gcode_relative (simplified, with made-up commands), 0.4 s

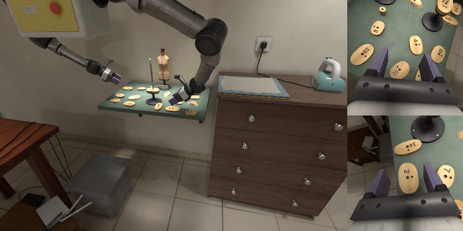R 259 -362 896, 3 81 -59, 100 -4 0, 72. L 388 73 945, 29 -78 -56, -94 -35 0, 67. Base. Camera -641 -605 1340, 83 23 -51, 25 -97 -3

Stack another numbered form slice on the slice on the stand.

T1 G91 G1 X0.3 Y5.8 Z-41.9 A0.0 B0.0 C0.0 S66.5
